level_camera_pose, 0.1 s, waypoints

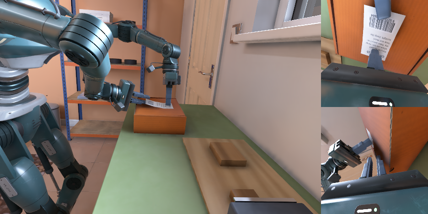R -47 206 750, 85 24 47, -27 96 -1, 13. L 47 216 760, 1 98 -20, -6 20 98, 0. Base. Camera 299, 2 30 95, 100 -7 0
R488552438585524547473596499013 L512554440501598480494520598000 B500500500

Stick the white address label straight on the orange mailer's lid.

R485551437585523547474596499014 L512557440501598480494520598000
